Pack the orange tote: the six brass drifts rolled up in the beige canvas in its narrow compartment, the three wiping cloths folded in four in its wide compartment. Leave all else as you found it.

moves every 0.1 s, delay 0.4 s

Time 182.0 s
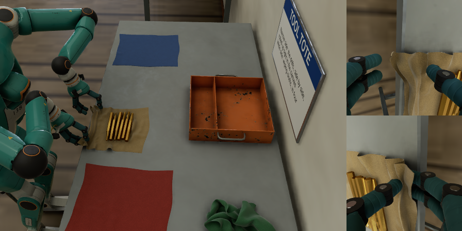C546 R414748464555584498416555504004t500490645i512509647m488513646e400690394 L414752511535594498594465496056t500537645i512464646m488464646e405690586

Rt500502499m500495500
Ri500496499m500494500
Rt500504498i500496498m500498499
R500500500t500516493i500488494m500490495 Lt500500501
Rt500527485i500479489m500482490
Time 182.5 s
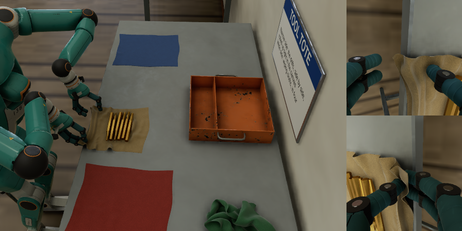C546 R412749464554584498416554504000t500493647i512505648m488507647e400691394 L413755511534594498594466496056t500537645i512464646m488464646e405691585

Rt500533478i500473484m500476485
hold
hold
L499501500
R500500500 L497501500
L495501500t500499500
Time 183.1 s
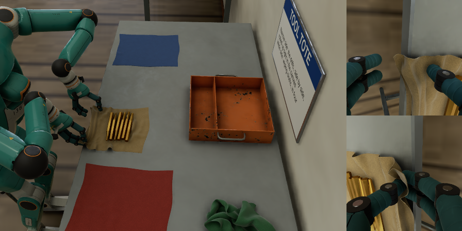C546 R412749464554584498416554504000t500494646i512503647m488505647e400692394 L413755511534594498594465496056t500537646i512464646m488464646e405691585

L494501500
L493501500
L493501501
L493501501t500498499
L493501501t500497499
